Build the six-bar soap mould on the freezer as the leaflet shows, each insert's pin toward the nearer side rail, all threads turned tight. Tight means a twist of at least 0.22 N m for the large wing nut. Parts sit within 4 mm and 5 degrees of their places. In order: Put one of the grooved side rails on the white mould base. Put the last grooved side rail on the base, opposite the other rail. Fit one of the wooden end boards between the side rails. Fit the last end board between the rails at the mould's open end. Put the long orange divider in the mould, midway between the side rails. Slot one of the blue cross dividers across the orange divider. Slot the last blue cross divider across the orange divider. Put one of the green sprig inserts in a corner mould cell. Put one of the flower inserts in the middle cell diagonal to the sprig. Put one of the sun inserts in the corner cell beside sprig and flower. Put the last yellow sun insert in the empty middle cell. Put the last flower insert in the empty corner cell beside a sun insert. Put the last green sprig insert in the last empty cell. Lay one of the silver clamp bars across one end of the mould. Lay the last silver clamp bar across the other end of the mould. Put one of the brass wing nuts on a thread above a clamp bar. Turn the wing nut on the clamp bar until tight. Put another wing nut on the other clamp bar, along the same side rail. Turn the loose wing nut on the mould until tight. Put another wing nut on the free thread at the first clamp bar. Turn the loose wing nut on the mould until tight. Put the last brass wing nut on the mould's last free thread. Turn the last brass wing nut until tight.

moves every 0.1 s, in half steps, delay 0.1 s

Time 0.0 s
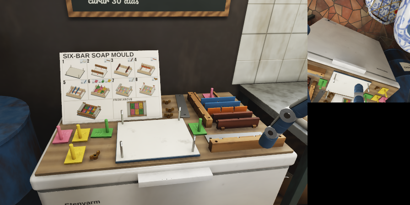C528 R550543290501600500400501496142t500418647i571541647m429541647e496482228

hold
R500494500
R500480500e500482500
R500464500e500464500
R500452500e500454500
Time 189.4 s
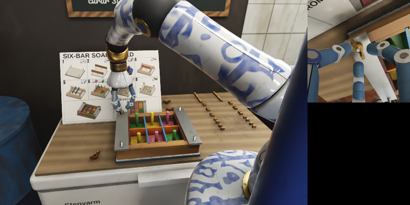C528 R469594426500600502572501430028t500478647i519511647m481511646e503505356

R502500501500390500500
R500500500500388500500
R501500498501388498500
R502498501500388500500
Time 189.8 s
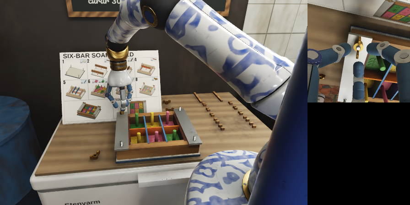C528 R469595426500600501600500503028t500478647i519511647m481511646e507502359

R502498501500388500500
R502500501500388500500
R500500500500386500500
R500498500498386499500
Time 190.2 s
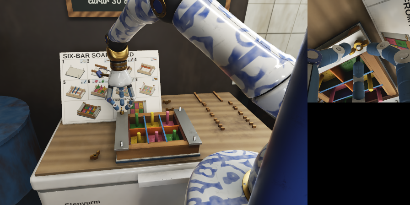C528 R469595426500600502565498576028t500478647i519511647m481511646e512499363

R502498501498388499500e514496515
R501500503500388500500
R500500500500388500500
R500500500500388500500
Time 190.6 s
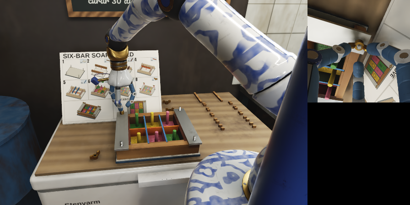C528 R469595426500600501487499599028t500478647i519511647m481511646e515498367

R499498502500388500500
R499500502500388500500
R500500500498388499500
R500500500498388499500
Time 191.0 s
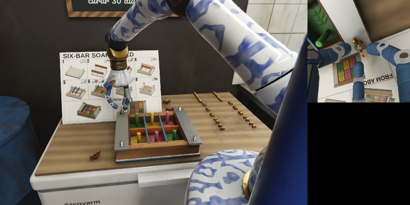C528 R469595426500600501418499558028t500478647i519511647m481511646e519498371

R498500499500388500500
R498500499500388500500
R500498500500388500500
R500500500500388500500
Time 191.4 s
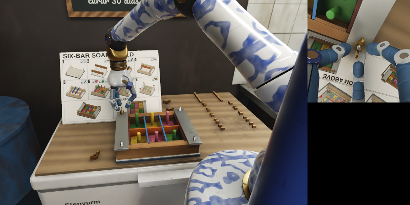C528 R468595426500600501402500479028t500478647i519511647m481511646e524498375

R500500500500388500500
R498500499500388500500
R498498499500388500500
R501500498500388500500
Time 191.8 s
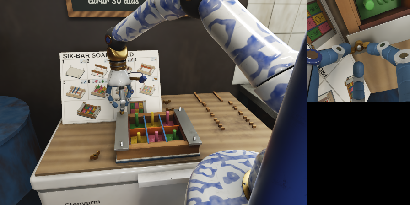C528 R468595425500600501450500413028t500478647i519511647m481511646e528500379

R501500498500388500500
R501500498500386500500
R501500498500388500500
R501502498500394500500
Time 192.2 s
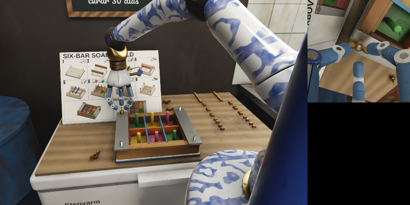C528 R468595425500600501530501405028t500478647i519511647m481511646e532501383

R501510498500424500500
R502518501500458500500t500503500i498498500m502499500
R502524501500482500500t500505500i496497500m504498500
R500524500500500500500t500505500i496497500
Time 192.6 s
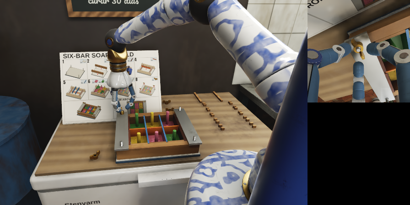C528 R468597425500600500571500430025t500480647i518510647m482510646e533504385

R500514500500530500500i496498500m504498500
R500504500500562500500t500504498i494497497m505498498e483494485
R500500500500588500500t500512494i486492492m513493493
R502500501500606500500t500514493i483490490m516491491
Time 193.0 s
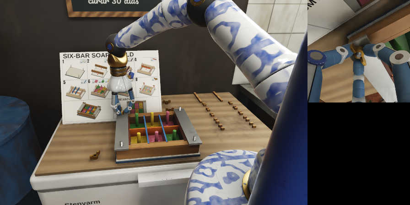C528 R468600425500600500555500416016t500484647i514508646m486508646e531504384

R502500501500612500500
R502498501500614500500t500513493i484490490
R502498501500614500500t500514493m513494492
R502500501500614500500t500513494i486490491m513495493
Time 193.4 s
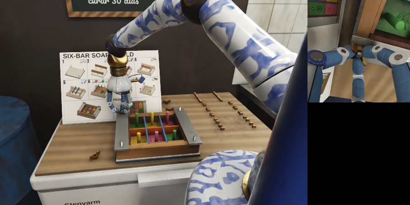C528 R468600425499600500478500402010t500486645i511508645m489505644e527502381

R502500501501614498500t500511495i487490492m511495494
R502500501500614500500t500509496i490491494m508497496
R503500499500614500500t500504498i496494497m503500499
R503500499500614500500t500503498i497495498m501501500
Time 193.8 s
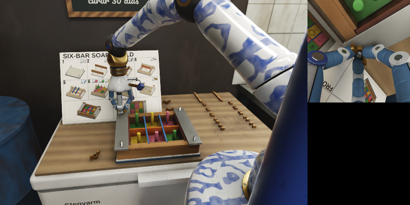C528 R468600426499600501408500461010t500486646i512508645m490505644e522501376

R503502499500614500500
R501500498500614500500i495494497
R501500498500614500500t500504498m502500499
R501502498500612500500t500505498i493493496m504499499e475500476
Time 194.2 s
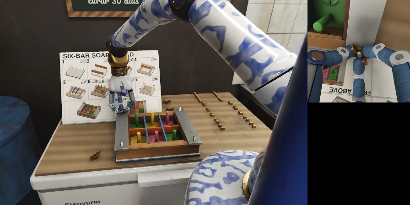C528 R469600426500600501409499542012t500486646i513508646m489506644e518500372

R502500497500614500500t500506498i492493496
R501500498500614500500t500507497i491493495m505498498
R501502498500614500500i490493495
R501502498500614500500i491493495
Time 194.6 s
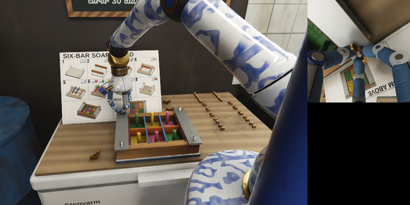C528 R469600426500600501471499596011t500486646i513507646m490506644e514501367

R499502497500612500500m504498498
R498502499500612500500i492494496m503499499
R500502500500614500500t500505498i493494496m502499499
R500502500500614500500
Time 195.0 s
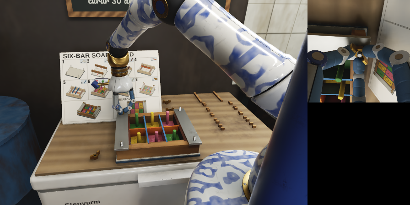C528 R469600426500600501551499586011t500486646i513508646m490506644e509502363

R500502500500614500500i494495497m501500499
R500502500500614500500t500505498e476516478
R499502502500614500500
R499502502500614500500m501500500
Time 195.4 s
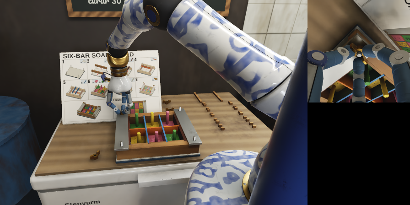C528 R469600425500600501598499519012t500486646i513507646m490506644e505505359

R501502503500614500500
R502502501500612500500t500504498i495496497
R502502501500598500500t500501499i498499499m501500499
R502502501501576498500t500499500i501500500m500501500
